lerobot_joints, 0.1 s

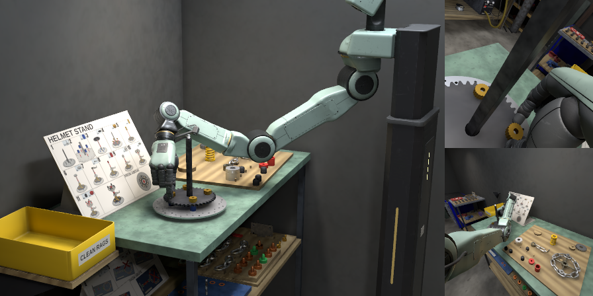R joints -41 53 65 39 -104 -54, 504 543 64, -9 0 -100, -36 93 4, 11, tips 18 35 148, 23 78 150, 8 52 81, -13 49 72. Torso joints 507. Camera -607 2163 763, 48 -84 -27, -87 -49 0
{"j1.pos": -40.6, "j2.pos": 53.3, "j3.pos": 65.0, "j4.pos": 39.5, "j5.pos": -103.7, "j6.pos": -54.3, "grip.pos": 9, "thumb_x.pos": 18.1, "thumb_y.pos": 35.2, "thumb_z.pos": 148.3, "index_x.pos": 22.7, "index_y.pos": 77.6, "index_z.pos": 149.7, "middle_x.pos": 7.9, "middle_y.pos": 52.4, "middle_z.pos": 80.5, "ring_x.pos": -13.3, "ring_y.pos": 48.6, "ring_z.pos": 72.1, "t1.pos": 506.6}

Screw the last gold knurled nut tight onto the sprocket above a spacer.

{"j1.pos": -40.7, "j2.pos": 59.0, "j3.pos": 53.1, "j4.pos": 41.6, "j5.pos": -106.9, "j6.pos": -68.0, "grip.pos": 8, "thumb_x.pos": 17.5, "thumb_y.pos": 36.2, "thumb_z.pos": 148.0, "index_x.pos": 21.7, "index_y.pos": 77.7, "index_z.pos": 148.7, "middle_x.pos": 7.9, "middle_y.pos": 52.4, "middle_z.pos": 80.7, "ring_x.pos": -13.4, "ring_y.pos": 48.5, "ring_z.pos": 71.7, "t1.pos": 506.5}
